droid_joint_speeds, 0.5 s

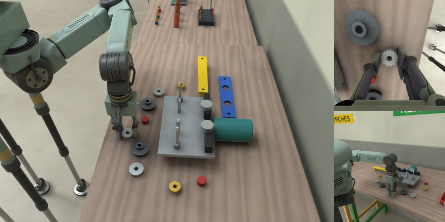R joints -53 103 77 135 72 89 6, 535 -99 23, 0 0 -100, -100 0 0, 35. Torso joints 602. Base. Camera 708 -646 670, -6 70 -71, 100 7 -1

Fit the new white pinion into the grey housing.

[0.03, 0.08, -0.15, -0.29, -0.15, 0.16, 0.20, 0.74, 0.000, 0.000, 0.000, 0.000]
